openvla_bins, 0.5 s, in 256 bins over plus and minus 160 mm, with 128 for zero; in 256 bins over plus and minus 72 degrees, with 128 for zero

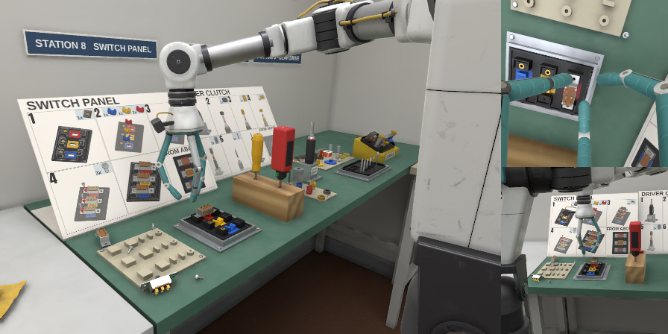R -141 63 777, 2 97 25, -53 -20 83, 34, tips 0 -23 199, 20 12 199, -20 11 199. Camera 377, 4 -95 -30

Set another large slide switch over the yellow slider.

80 135 104 129 182 145 49 128 128 128 128 128 128 128 128 128
